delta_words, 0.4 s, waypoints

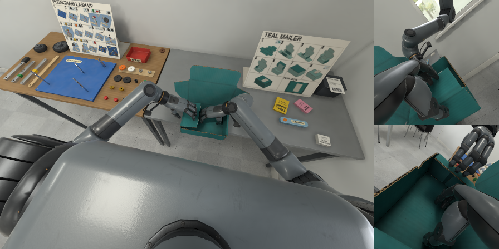R 129 637 309, -1 100 0, -98 -1 20, 70, tips 17 2 123, 27 89 125, 6 88 124, -16 90 121. L -6 561 300, 33 94 -7, -93 34 17, 64, tips 17 -7 124, 27 -90 125, 6 -87 124, -16 -87 121. Base. Head 12 66. Camera 1455, 0 91 42, 100 0 0

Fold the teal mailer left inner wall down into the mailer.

R right 2 down 14 near 2 tipnear 1 tipright 1 close 1t500502500i500500500m500502501r500500500 L right 2 down 4 away 2 tipleft 2 close 6t500496500i500506500m500503500r500504500 B500500500
